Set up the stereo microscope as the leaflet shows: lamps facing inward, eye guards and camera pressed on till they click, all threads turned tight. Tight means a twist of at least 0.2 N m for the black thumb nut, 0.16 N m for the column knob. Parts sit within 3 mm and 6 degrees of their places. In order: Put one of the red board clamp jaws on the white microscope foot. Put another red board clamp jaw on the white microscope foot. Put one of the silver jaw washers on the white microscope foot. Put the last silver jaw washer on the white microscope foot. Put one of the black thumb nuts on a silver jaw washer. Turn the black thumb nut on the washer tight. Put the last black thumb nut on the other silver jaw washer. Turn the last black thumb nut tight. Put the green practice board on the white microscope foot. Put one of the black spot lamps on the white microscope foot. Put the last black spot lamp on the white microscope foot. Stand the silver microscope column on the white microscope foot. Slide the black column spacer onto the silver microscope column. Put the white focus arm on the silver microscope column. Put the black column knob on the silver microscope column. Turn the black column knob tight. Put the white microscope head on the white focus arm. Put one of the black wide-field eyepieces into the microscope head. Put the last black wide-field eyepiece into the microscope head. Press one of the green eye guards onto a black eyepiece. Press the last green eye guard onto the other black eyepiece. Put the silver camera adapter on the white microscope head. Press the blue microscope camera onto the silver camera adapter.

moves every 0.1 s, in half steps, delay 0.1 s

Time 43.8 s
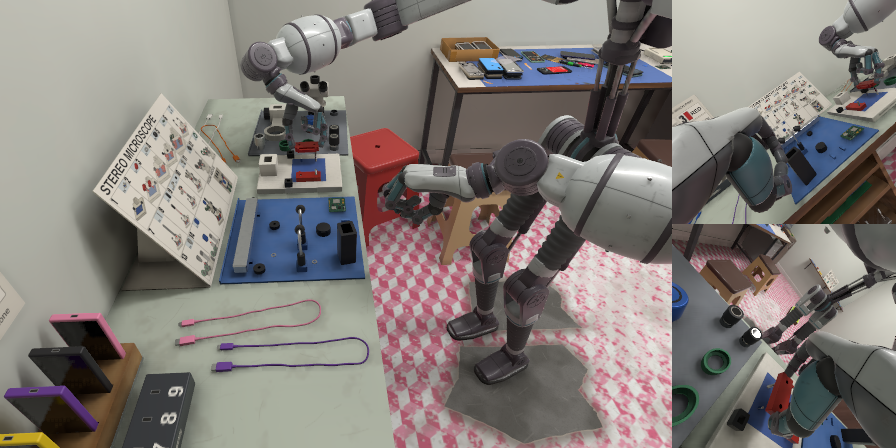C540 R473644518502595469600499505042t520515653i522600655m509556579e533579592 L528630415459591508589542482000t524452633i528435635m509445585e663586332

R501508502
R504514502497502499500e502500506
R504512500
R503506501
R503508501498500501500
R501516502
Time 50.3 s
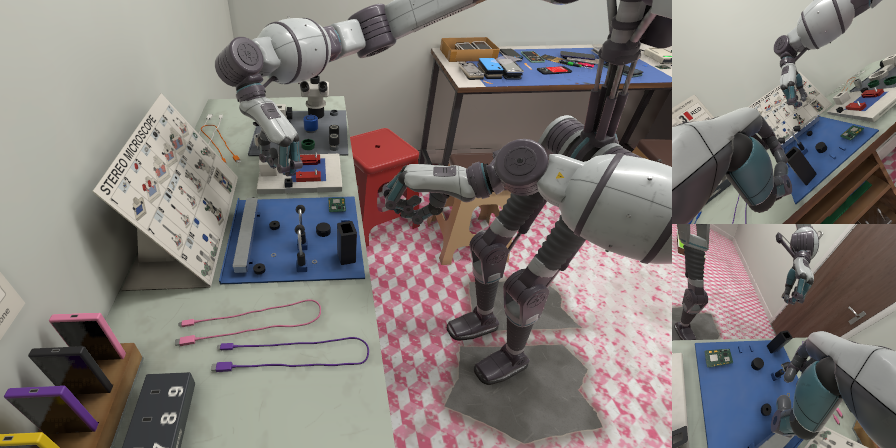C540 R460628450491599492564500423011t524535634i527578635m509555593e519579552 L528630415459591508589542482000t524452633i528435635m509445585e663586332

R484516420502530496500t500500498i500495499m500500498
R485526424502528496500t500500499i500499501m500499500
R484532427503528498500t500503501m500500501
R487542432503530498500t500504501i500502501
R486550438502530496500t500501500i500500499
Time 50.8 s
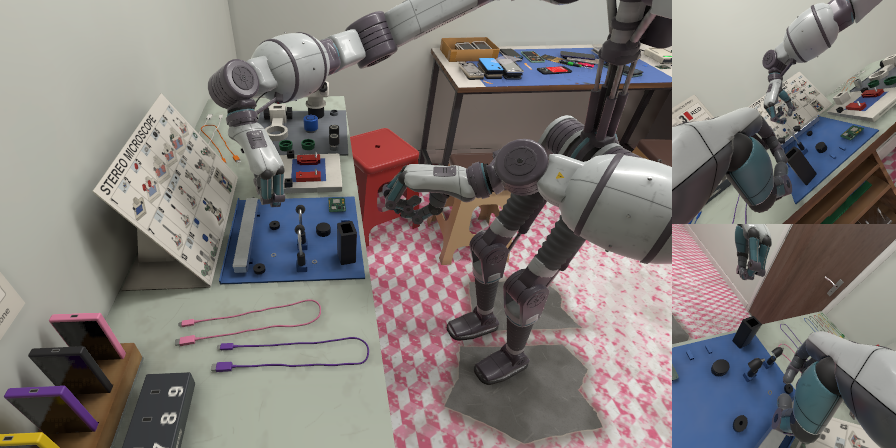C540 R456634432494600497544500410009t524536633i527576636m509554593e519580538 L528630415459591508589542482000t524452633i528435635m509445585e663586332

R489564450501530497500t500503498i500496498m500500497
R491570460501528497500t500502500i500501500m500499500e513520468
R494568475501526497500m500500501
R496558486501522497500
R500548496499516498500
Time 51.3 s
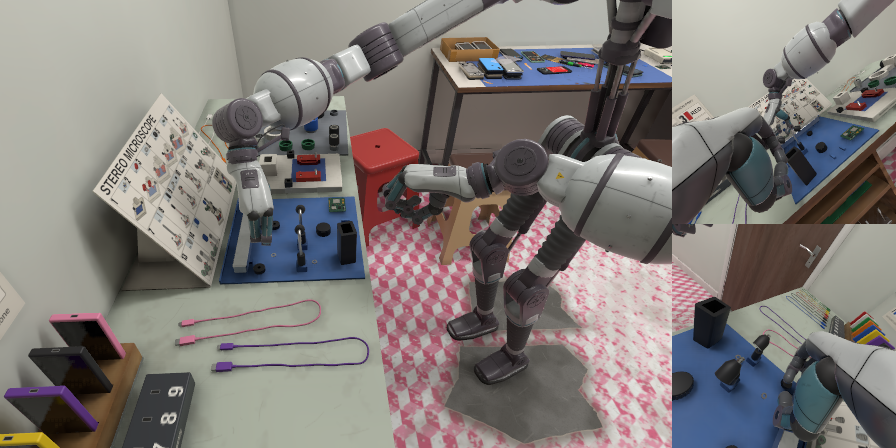C540 R454650421499600500520500402006t524539633i527577635m509554593e521584526 L528629415459591508589542482000t524452633i528435635m509445585e663586332

R499536498500512500500
R498522501500508500500
R500514500
hold
hold
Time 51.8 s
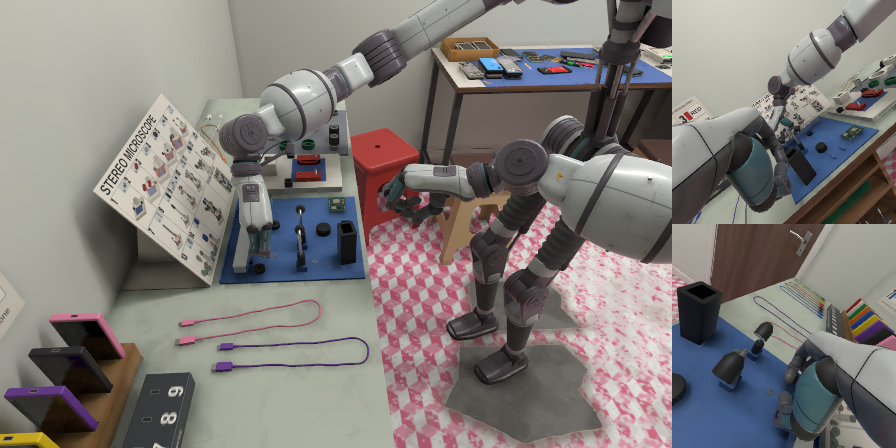C540 R454657420500600500512500401006t524539633i527578635m509555593e524588525 L528630415459591508589542482000t524452633i528435635m509445585e663586332

hold
hold
R511516502
R521530503
R518538503
R507532500
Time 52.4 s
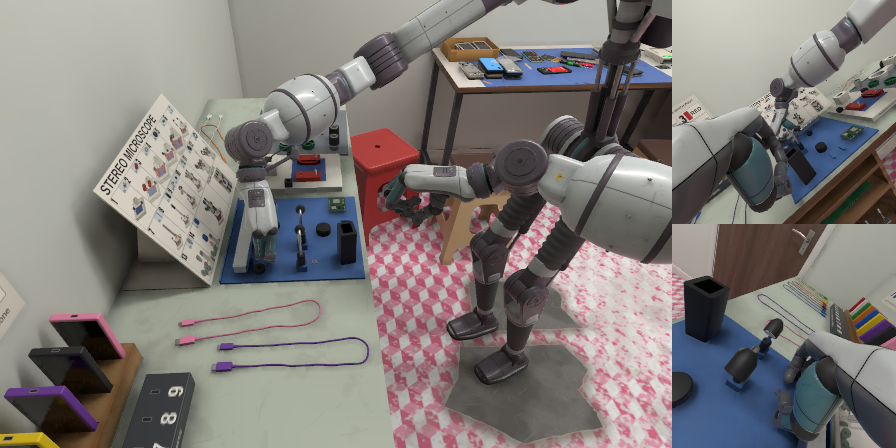C540 R457662421500600500512500401006t524539633i527578635m509555593e525590526 L528630415459591509589542482000t524452633i528435635m509445585e663586332

R502522499
hold
hold
Rt500502500i499499501
Rt500505500i500496501
hold
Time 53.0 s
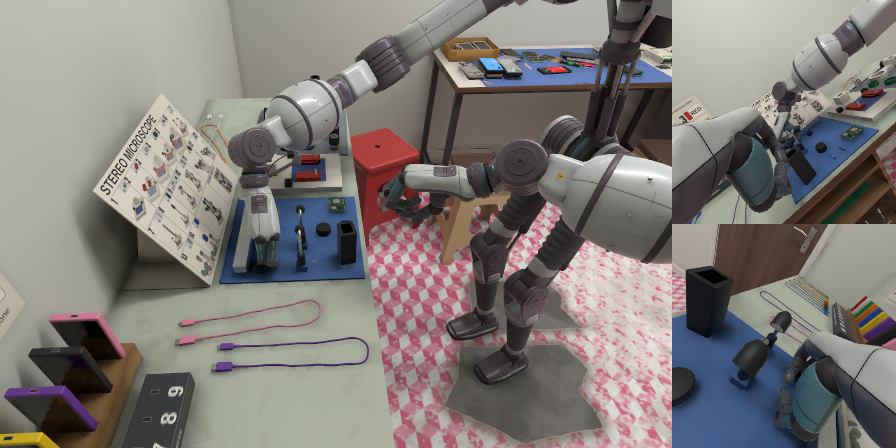C540 R457665420500600500512500401005t524540633i526576635m509555593e526592525 L528630415459591508589542482000t524452633i528435635m509445585e663586332

R499504503t500504500i500496501
Rt500503500i501495500
Rt500503500
Rt500503500i501495500
Rt500499499i499500500
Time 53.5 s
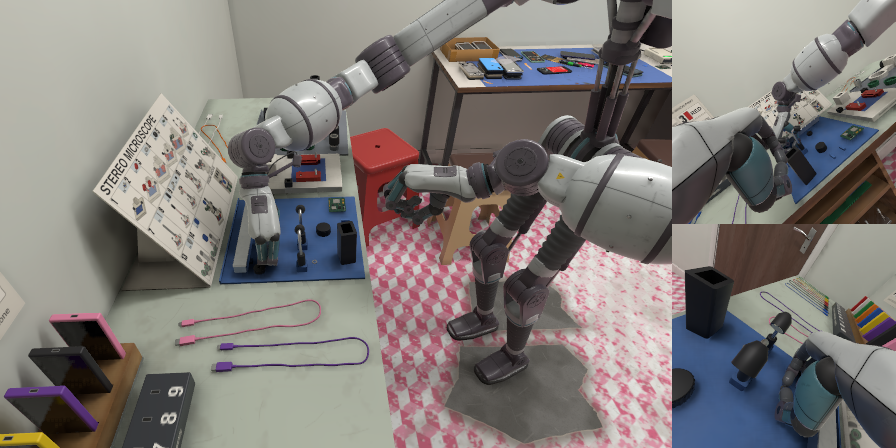C540 R457665420500600500512500401000t524546634i527571635m509555593e526592525 L528630415459591509589542482000t524452633i528435635m509445585e663586332

Rt500502498i500498499m500500498 Li500502500
Rt501504497i501496498m500499496
Rt501506497i501494497
Rm500500496
Rm500500496
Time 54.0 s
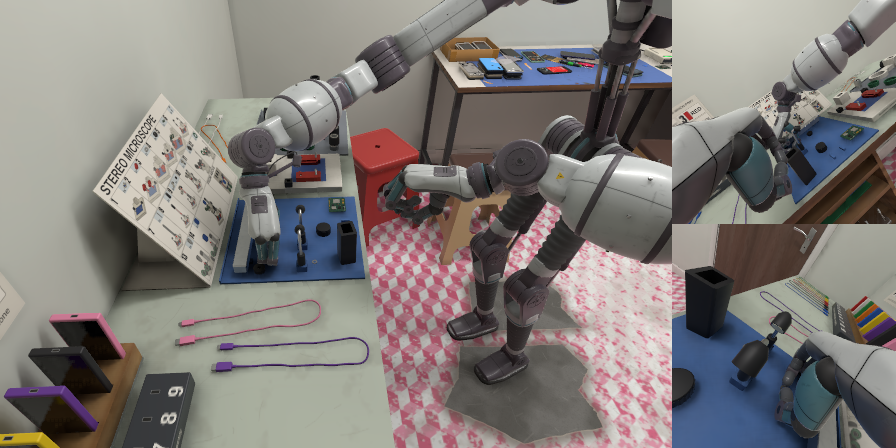C540 R457665420500600500512500401000t524546633i527571635m509554590e526592525 L528630415459591509589542482000t524452633i528435636m509445585e663586332

Rm500500496 Li500501499
R498502501m500500496
R498496501m500500496
R499488503
R498488501t501505498i501495498m500500496
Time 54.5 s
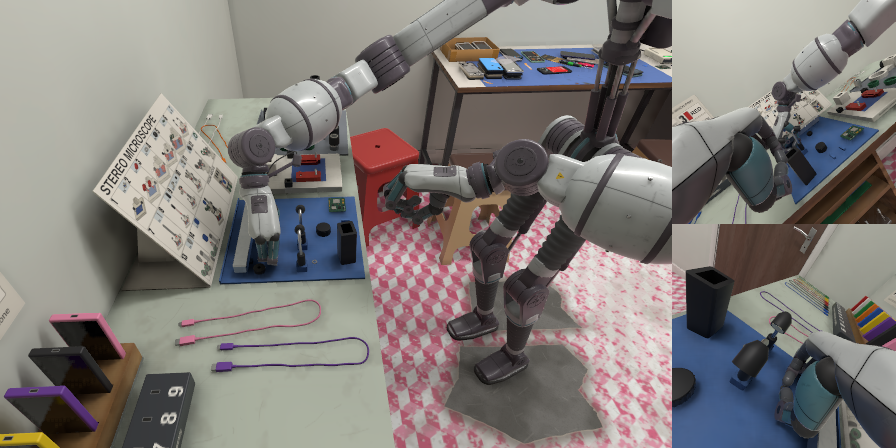C540 R457664421500600500512500401000t524546633i527571635m509554583e526592526 L528630415459591509589542482000t524452633i528435635m509445585e663586332

Rt500503499i500497499
Rt500502499m500501498
Rm500501500
R502498503500502500500m500501501
R506482517500508500500t500503499
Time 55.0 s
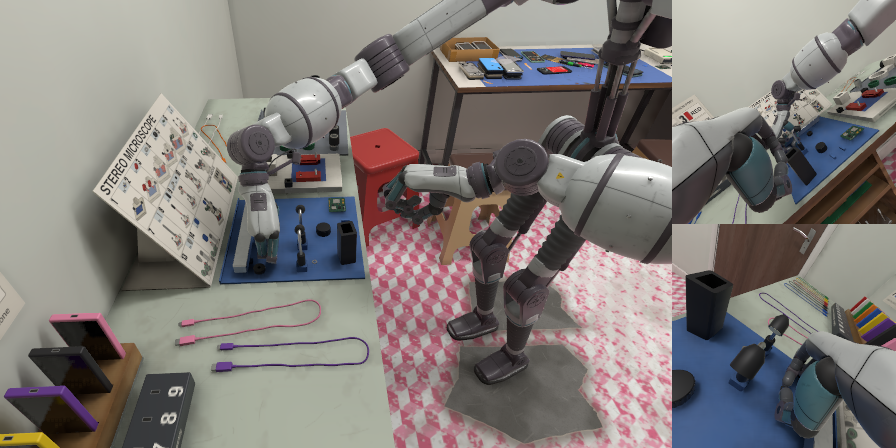C540 R457663421500600500511500401000t524545633i527571635m509555580e526591527 L528630415459591509589542482000t524452633i528435635m509445585e663586332

R511468540500516500500e496502576
R519460566500524500500m500500501
R527462587499530498500t501504498i501496498m500499500
R530468599499534498500t501505498m500500499
R531468601499534498500t501505497i501495498
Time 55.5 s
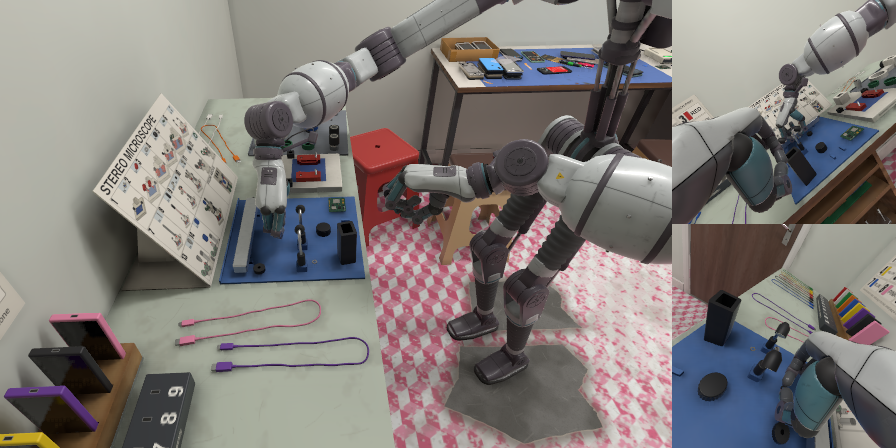C540 R462654436499600501492501400000t524545633i527571635m509555581e526593548 L528630415459591509589542482000t524452633i528435635m509445585e663586332

R530472599499534498500t501506497m500501498
R530476599499532498500t501507497i501494497
R530480599499532498500
R531480601500534500500i501493497e542482606
R531484601502534499500
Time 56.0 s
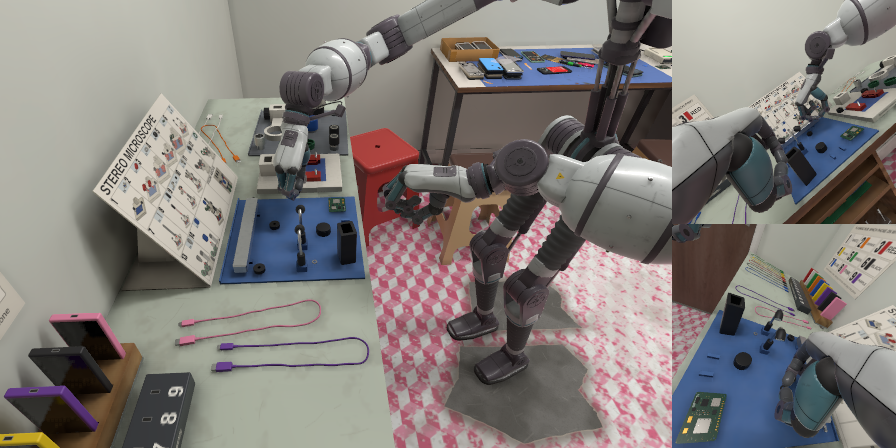C540 R470647462499600500462499408000t524546633i527571635m509556579e536592581 L528630415459591509589542482000t524452633i528435635m509445585e663586332

R530484599501532497500 Li501502499
R528494589501528497500
R522498576500524500500 Li500502499
R517504556500520500500 Li500502499
R512510537502514499500 Li500501499
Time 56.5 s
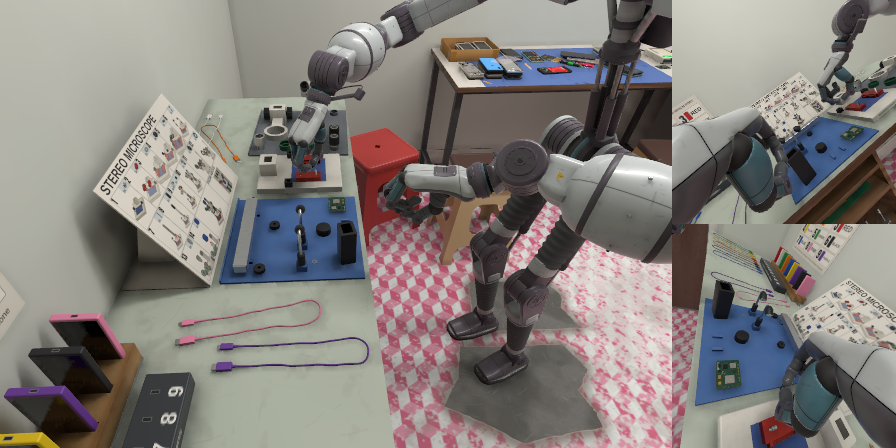C540 R477645486499600500439499421000t524546633i527570636m509556579e548587604 L528629415459591509589542482000t524452633i528435635m509445585e663586332

R507510522502508499500
R503508512t500505498i501495497
R500504504500502500500t500503498i501497498
Rm500499501
Rm500499502
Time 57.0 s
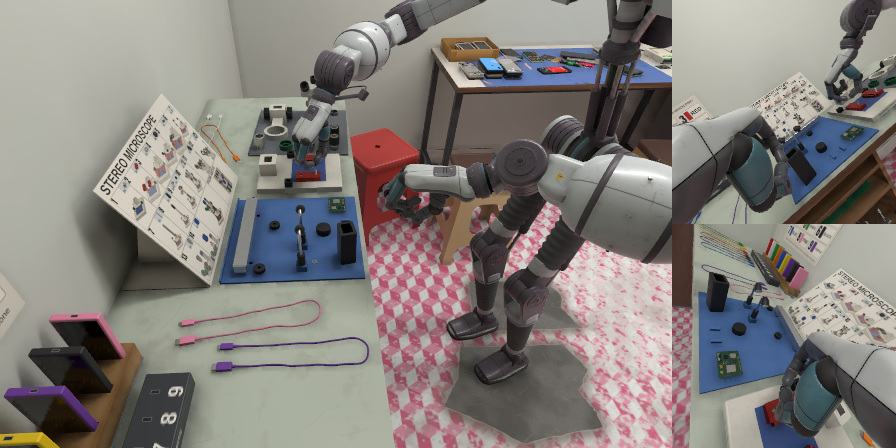C540 R478646490499600500434500425000t524546633i527570635m509556579e552587609 L528630415459591509589542482000t524452633i528435635m509445585e663586332

hold
R501502502
R502508506
R501512513
R502514518
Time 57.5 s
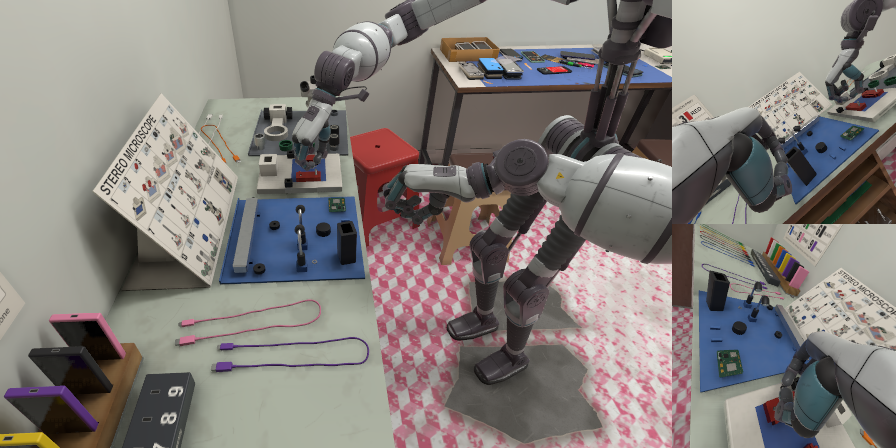C540 R479648491500600500434500425000t524546633i527571635m509555581e553587610 L528630415459591509589542482000t524452633i528435635m509445585e663586332

R502514518
R501516516
R501514516
R501510509
hold
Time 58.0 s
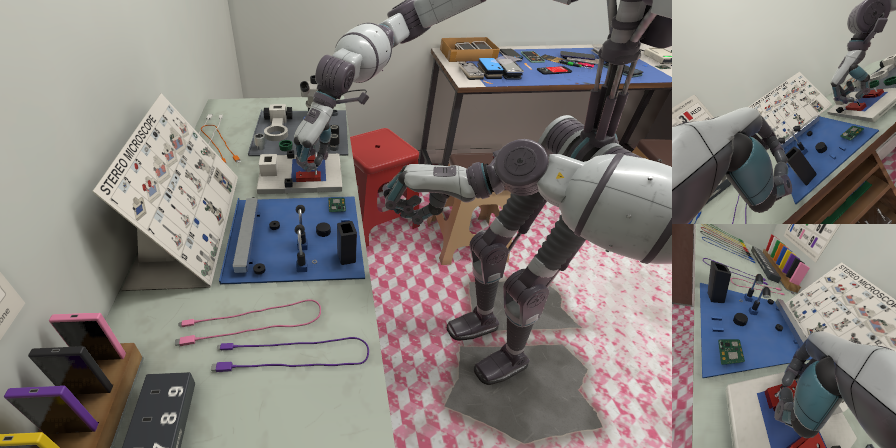C540 R479651495500600500434500425000t524546633i527571635m509555581e555586612 L528630415459591509589542482000t524452633i528435635m509445585e663586332

hold
R500500500
hold
R500502500
R500504500
R500506500
R500506500
